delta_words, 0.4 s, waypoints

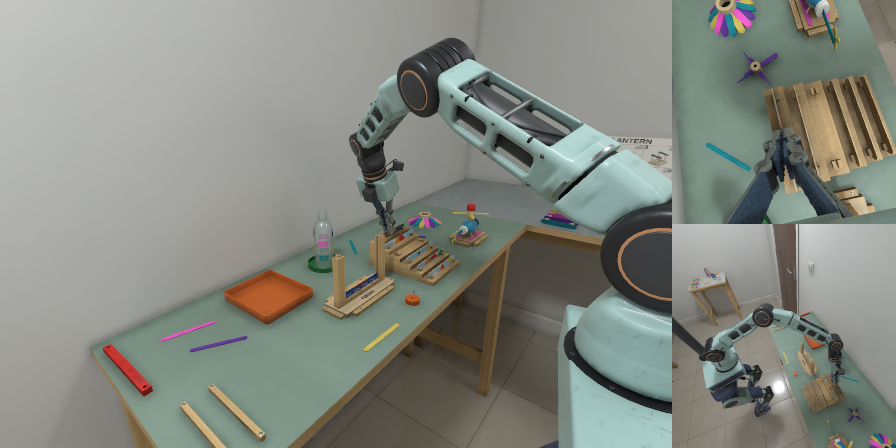R 142 377 977, 25 93 28, 74 0 -67, 1. Base. Camera 476, -1 35 94, 100 4 0

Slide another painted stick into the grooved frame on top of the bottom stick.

R left 4 up 63 near 8 tipaway 0 close 1 B500500500
